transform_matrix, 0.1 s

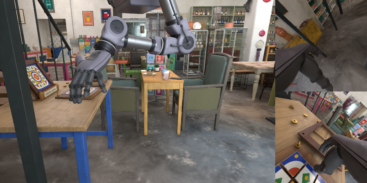R 237 -625 837, 0 0 -100, -26 -97 0, 48, tips 15 15 124, 23 78 125, 5 78 125, -11 40 66, -27 38 59. L 280 320 1005, 0 0 -100, -86 -50 0, 96, tips 15 12 123, 26 -105 124, 5 -106 125, -16 -106 122, -40 -102 103. Base. Camera 330 879 1162, -34 -90 -27, -93 36 -1
right matrix: 0.967 -0.256 -0.001 0.237 -0.256 -0.967 -0.002 -0.625 0.000 0.002 -1.000 0.837; gripper: 0.048; thumb: 0.015 0.015 0.124; index: 0.023 0.078 0.125; middle: 0.005 0.078 0.125; ring: -0.011 0.040 0.066; little: -0.027 0.038 0.059
left matrix: 0.503 -0.864 0.000 0.280 -0.864 -0.503 -0.002 0.320 0.002 0.000 -1.000 1.005; gripper: 0.096; thumb: 0.015 0.012 0.123; index: 0.026 -0.105 0.124; middle: 0.005 -0.106 0.125; ring: -0.016 -0.106 0.122; little: -0.040 -0.102 0.103
base: 0.000 0.000 0.000

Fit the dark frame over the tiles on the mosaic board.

right matrix: 0.961 -0.277 -0.001 0.234 -0.277 -0.961 -0.002 -0.632 0.000 0.002 -1.000 0.837; index: 0.023 0.079 0.125; middle: 0.005 0.079 0.125; little: -0.027 0.038 0.060
left matrix: 0.503 -0.864 0.000 0.280 -0.864 -0.503 -0.002 0.320 0.002 0.001 -1.000 1.005
